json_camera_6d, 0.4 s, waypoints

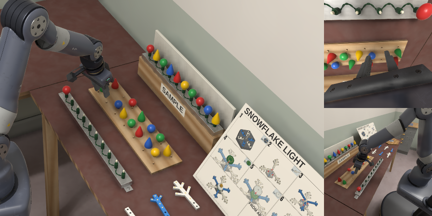R -208 -61 1869, 9 57 82, -74 -51 44, 36. Camera 2113, 11 -74 -66
{"arm": {"position": [-0.208, -0.061, 1.869], "rotation": [-0.666, 0.645, -0.374, -0.740, -0.510, 0.439], "gripper": 0.036}}

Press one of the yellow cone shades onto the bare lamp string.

{"arm": {"position": [-0.128, -0.020, 1.870], "rotation": [-0.808, 0.526, -0.265, -0.571, -0.592, 0.569], "gripper": 0.036}}
